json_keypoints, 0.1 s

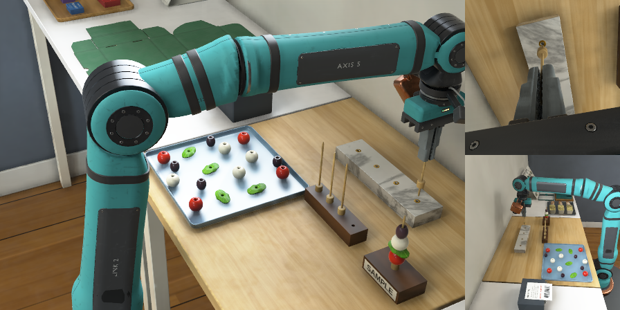R 680 -123 145, 0 0 -100, -100 0 0, 3. Camera -93 -864 834, 37 74 -57, 90 -44 0
{"arm": {"points": [679.1, -122.5, 264.6, 691.1, -122.6, 144.7, 668.0, -122.7, 144.6]}}

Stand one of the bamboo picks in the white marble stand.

{"arm": {"points": [679.3, -122.5, 256.2, 689.7, -122.7, 136.2, 669.7, -122.7, 136.1]}}
